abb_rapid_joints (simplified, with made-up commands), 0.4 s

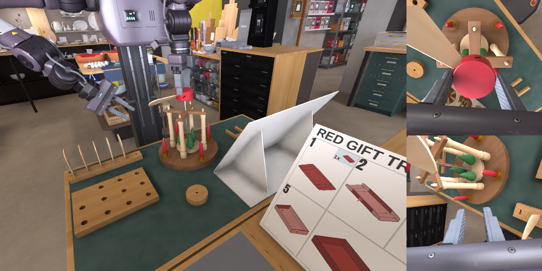R joints 73 83 -109 124 -31 13 -70, 342 -169 212, 9 70 -71, 26 -70 -66, 26. L joints 107 17 -112 108 -69 10 -139, 404 25 278, 0 0 -100, -65 76 0, 63. Torso joints 885. Base. Camera 1029 -287 483, -73 46 -50, 54 84 -3
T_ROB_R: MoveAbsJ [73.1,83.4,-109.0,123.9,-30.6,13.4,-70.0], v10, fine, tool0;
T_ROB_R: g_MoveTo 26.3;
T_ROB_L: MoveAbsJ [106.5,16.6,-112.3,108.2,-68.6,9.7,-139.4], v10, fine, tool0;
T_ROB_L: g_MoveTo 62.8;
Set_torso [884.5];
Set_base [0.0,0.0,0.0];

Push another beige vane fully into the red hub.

T_ROB_R: MoveAbsJ [81.7,73.9,-111.1,125.6,-50.1,-2.2,-51.6], v100, fine, tool0;
T_ROB_L: MoveAbsJ [105.2,17.0,-110.9,108.2,-70.1,8.5,-122.7], v20, fine, tool0;
T_ROB_L: g_MoveTo 53.2;
Set_base [0.1,-0.1,0.0];
